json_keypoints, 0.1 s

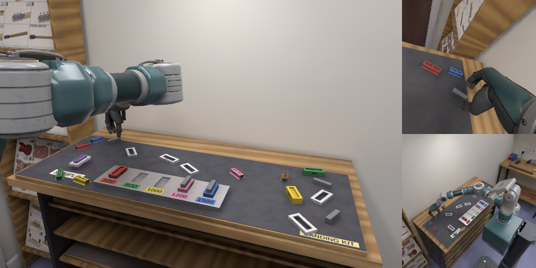R 654 97 59, 0 0 -100, 53 85 0, 39, tips 15 20 125, 23 73 126, 6 73 125, -10 40 66, -21 39 59. Base. Camera -243 -544 456, 89 30 -36, 32 -95 1
{"arm": {"points": [653.7, 97.0, 178.6, 638.6, 72.5, 58.5, 669.8, 122.0, 58.7], "thumb": [14.9, 19.7, 124.5], "index": [23.5, 73.1, 125.9], "middle": [6.5, 73.4, 125.5], "ring": [-9.6, 40.4, 66.1], "little": [-21.3, 39.3, 59.4]}, "base": [0.0, 0.0, 0.000]}

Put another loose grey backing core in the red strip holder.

{"arm": {"points": [653.1, 97.4, 177.5, 638.4, 73.3, 57.4, 669.0, 121.9, 57.6], "thumb": [14.9, 21.3, 124.5], "index": [23.4, 70.5, 125.9], "middle": [6.4, 72.7, 125.7], "ring": [-9.7, 40.3, 65.8], "little": [-21.1, 39.8, 58.8]}, "base": [0.1, 0.0, 0.000]}
